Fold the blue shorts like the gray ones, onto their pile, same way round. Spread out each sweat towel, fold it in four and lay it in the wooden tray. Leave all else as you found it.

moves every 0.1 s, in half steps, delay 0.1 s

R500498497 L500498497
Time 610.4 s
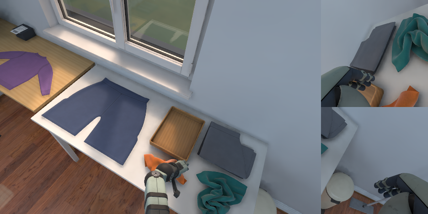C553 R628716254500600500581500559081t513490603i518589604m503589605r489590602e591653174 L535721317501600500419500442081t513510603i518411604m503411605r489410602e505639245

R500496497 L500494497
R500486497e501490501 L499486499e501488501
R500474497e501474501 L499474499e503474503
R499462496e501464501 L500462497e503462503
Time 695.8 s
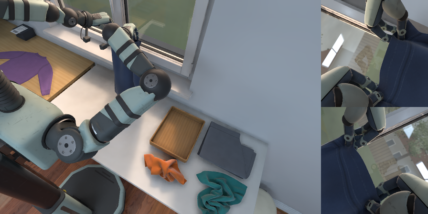C553 R474624440528585545501453588000t515542600i519549606m507547605r489542602e499596341 L449624454527585545421547460000t516455600i519450607m503461602r489461602e371563378

hold
hold
hold
hold
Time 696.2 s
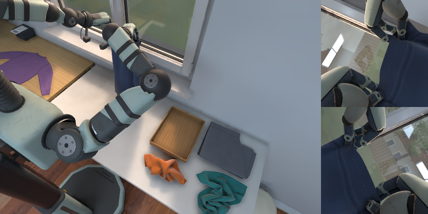C553 R474624440528585545501453588000t515542600i519549606m507547605r489542602e499596341 L449624454527585545421547460000t516455600i519450607m503461602r489461602e371563378

hold
hold
hold
hold
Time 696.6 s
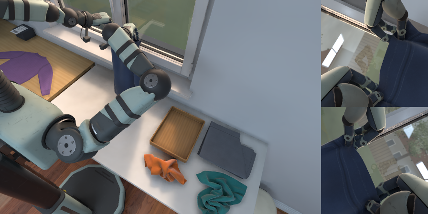C553 R474624440528585545501453588000t515542600i519549606m507547605r489542602e499596341 L449624454527585545421547460000t516455600i519450607m503461602r489461602e371563378

hold
hold
hold
hold
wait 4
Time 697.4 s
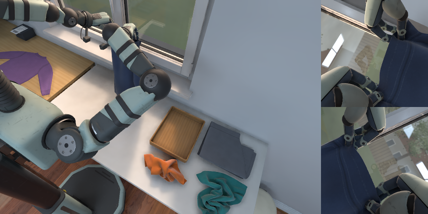C553 R474624440528585545501453588000t515542600i519549606m507547605r489542602e499596341 L449624454527585545421547460000t516455600i519450607m503461602r489461602e371563378

hold
hold
hold
hold
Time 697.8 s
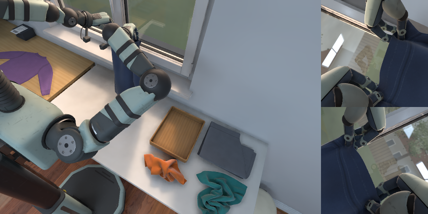C553 R474624440528585545501453588000t515542600i519549606m507547605r489542602e499596341 L449624454527585545421547460000t516455600i519450607m503461602r489461602e371563378

hold
hold
hold
hold
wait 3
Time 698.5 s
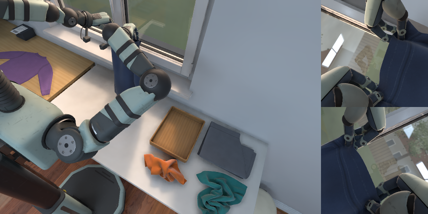C553 R474624440528585545501453588000t515542600i519549606m507547605r489542602e499596341 L449624454527585545421547460000t516455600i519450607m503461602r489461602e371563378

hold
hold
hold
hold
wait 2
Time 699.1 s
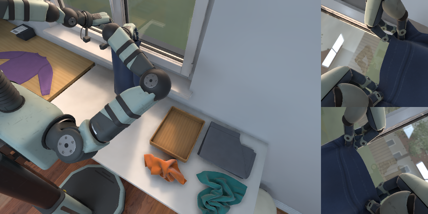C553 R474624440528585545501453588000t515542600i519549606m507547605r489542602e499596341 L449624454527585545421547460000t516455600i519450607m503461602r489461602e371563378

hold
hold
hold
hold
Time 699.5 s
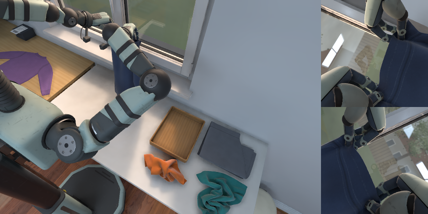C553 R474624440528585545501453588000t515542600i519549606m507547605r489542602e499596341 L449624454527585545421547460000t516455600i519450607m503461602r489461602e371563378

hold
hold
hold
hold
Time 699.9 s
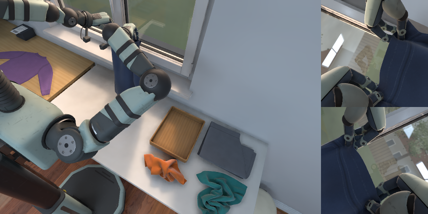C553 R474624440528585545501453588000t515542600i519549606m507547605r489542602e499596341 L449624454527585545421547460000t516455600i519450607m503461602r489461602e371563378

hold
hold
hold
hold
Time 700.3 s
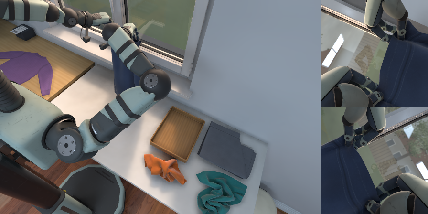C553 R474624440528585545501453588000t515542600i519549606m507547605r489542602e499596341 L449624454527585545421547460000t516455600i519450607m503461602r489461602e371563378

hold
hold
R497498497500500503500 L497496497
R497498497501500504500 L497494497499500499500
R500496497503500506500 L497490497497500497500
